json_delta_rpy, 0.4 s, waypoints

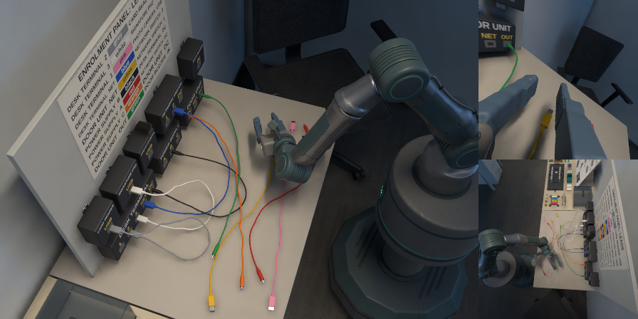R 539 138 83, 64 -70 -32, -72 -69 8, 36. Base. Camera 117 1003 1254, 30 -48 -82, -86 -52 -1

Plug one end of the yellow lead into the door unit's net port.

{"arm": {"position": {"x": -23.3, "y": 0.6, "z": -30.6}, "rotation": {"roll": 0.0, "pitch": 3.1, "yaw": -11.0}}, "base": {"forward": 0.1, "left": 0.1, "turn_left": 0.0}}
